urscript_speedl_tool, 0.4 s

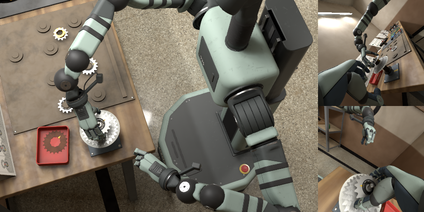R -164 1464 521, 31 95 10, 20 4 -98, 70, tips 13 -2 105, 17 81 105, 3 80 105, -11 76 102. L -25 1453 396, -38 88 29, 70 48 -53, 31, tips 13 -9 91, 13 -69 91, 5 -37 62, -8 -34 56. Base. Camera 2453, 1 93 37, 100 -1 0

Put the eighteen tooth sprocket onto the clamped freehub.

speedl(in_tool([-0.002, 0.000, 0.005, 0.00, 0.00, 0.00]), a=5) # right
rq_move(81) # right
set_thumb([0.000, 0.000, 0.000]) # right
set_index([0.000, 0.000, 0.000]) # right
set_middle([0.000, 0.000, 0.000]) # right
set_ring([0.000, 0.000, 0.000]) # right
speedl(in_tool([0.000, 0.000, 0.000, 0.00, 0.00, 0.00]), a=5) # left
rq_move(158) # left
set_thumb([0.000, 0.000, 0.000]) # left
set_index([0.000, 0.000, 0.000]) # left
set_middle([0.000, 0.000, 0.000]) # left
set_ring([0.000, 0.000, 0.000]) # left
set_base([0.000, 0.000, 0.000])
